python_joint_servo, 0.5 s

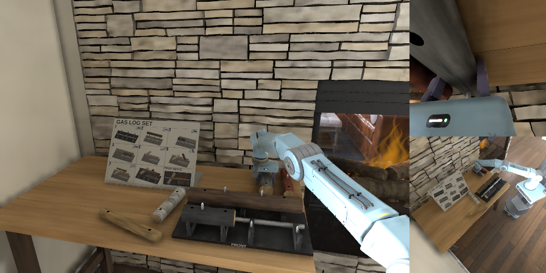R joints 41 75 -11 31 -15 81 -3, 596 -516 23, 5 -10 -99, 91 41 0, 55. Torso joints 487. Base. Camera 189 520 615, 52 -78 -33, -84 -55 -2
arm.servo_j([0.713, 1.315, -0.184, 0.536, -0.254, 1.413, -0.054])
arm.gripper.move(0.055)
torso.move(0.487)
base.move(0.000, 0.000, 0.000)

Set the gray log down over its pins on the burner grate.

arm.servo_j([0.699, 1.174, -0.204, 0.637, -0.266, 1.468, -0.045])
arm.gripper.move(0.046)
base.move(0.000, 0.000, -0.001)
